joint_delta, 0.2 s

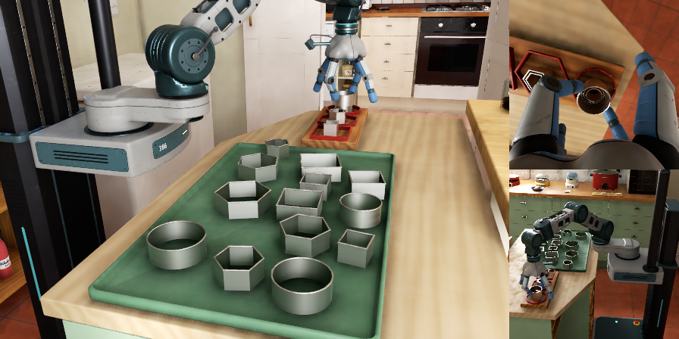R joints -2 -52 48 60 0 72 -5, 517 418 79, 0 0 -100, 51 86 0, 54, tips 0 -36 157, 97 0 156, 0 37 157, -98 0 156. Torso joints 582. Base. Camera 673 -891 383, -29 88 -38, 95 30 -3

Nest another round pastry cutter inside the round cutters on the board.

R506493514512499473502485t500507498i501500500m500488496r500500500 B500500500
